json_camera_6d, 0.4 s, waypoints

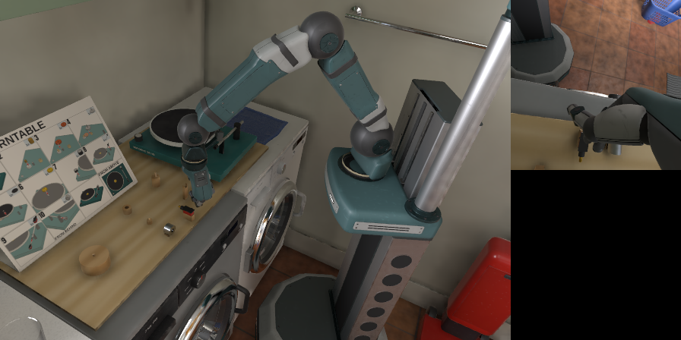R -169 67 1067, -37 30 88, 35 92 -16, 0, tips 62 56 108, 20 47 121, 5 43 114. Base. Camera 1678, 9 -79 -60
{"arm": {"position": [-0.169, 0.067, 1.067], "rotation": [0.857, -0.252, 0.450, 0.355, 0.921, -0.159], "gripper": 0.000, "thumb": [0.062, 0.056, 0.108], "index": [0.020, 0.047, 0.121], "middle": [0.005, 0.043, 0.114]}, "base": [0.000, 0.000, 0.000]}

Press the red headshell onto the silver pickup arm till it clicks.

{"arm": {"position": [-0.186, 0.104, 1.061], "rotation": [0.597, -0.444, 0.668, 0.583, 0.812, 0.019], "gripper": 0.000, "thumb": [0.062, 0.056, 0.108], "index": [0.020, 0.047, 0.121], "middle": [0.005, 0.043, 0.114]}, "base": [0.000, 0.000, 0.000]}
